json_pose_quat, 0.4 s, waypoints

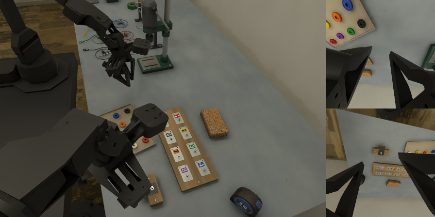R 336 -96 204, 12 10 -99, -52 85 3, 66. L 394 298 101, 29 -15 -94, 40 91 -3, 34. Camera 360 -272 612, 18 63 -76, 97 -22 4
{"right": {"position": [0.336, -0.096, 0.204], "rotation": [0.069, -0.268, 0.960, 0.033], "gripper": 0.066}, "left": {"position": [0.394, 0.298, 0.101], "rotation": [0.160, 0.201, 0.965, -0.046], "gripper": 0.034}}

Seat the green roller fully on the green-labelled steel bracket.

{"right": {"position": [0.322, -0.151, 0.187], "rotation": [0.129, -0.400, 0.905, 0.061]}, "left": {"position": [0.385, 0.215, 0.066], "rotation": [0.248, 0.317, 0.912, -0.084]}}
